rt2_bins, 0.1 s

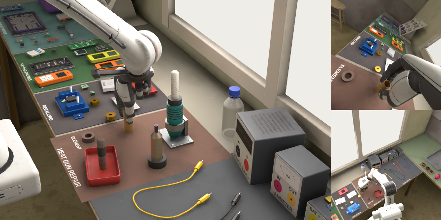R 484 9 58, 1 0 -100, 26 97 0, 18, tips 21 45 176, 34 84 178, 9 85 177, -14 57 88, -30 57 79. Camera -26 -1165 844, 41 75 -52, 88 -48 -1

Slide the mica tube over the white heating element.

0 128 128 135 128 128 128 248 128 128 128 128 128 128 128 128 128 128 129 126 128 129 127
